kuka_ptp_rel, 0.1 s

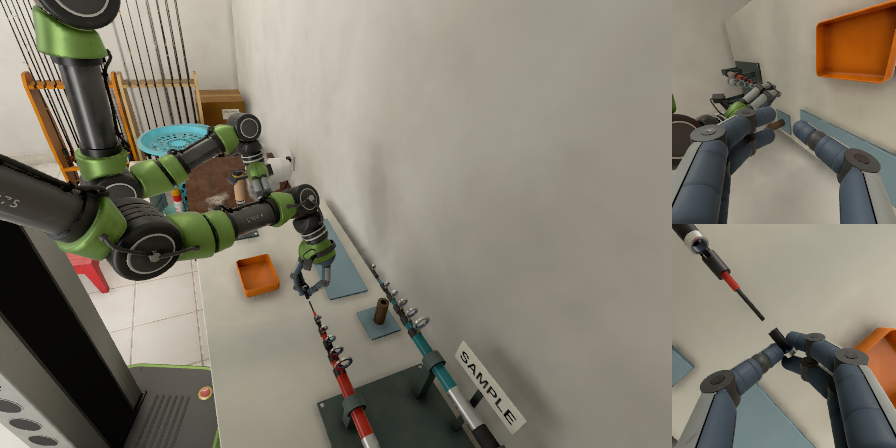R joints -47 32 52 -36 -78 -121, 497 130 90, -16 -23 -96, -97 21 11, 0, tips 0 -9 145, 12 10 147, -12 4 145. L joints 43 -13 121 17 -103 -110, 377 304 201, 38 -72 -59, -5 61 -79, 16, tips 0 17 145, 12 -16 147, -12 -16 146. Torso joints 707. Base. Camera 512 -446 747, 5 79 -61, 100 0 9

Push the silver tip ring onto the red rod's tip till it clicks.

R: PTP_REL {A1 0.37, A2 1.21, A3 -2.14, A4 0.64, A5 -0.01, A6 -1.20}
L: GRIP(16.5)
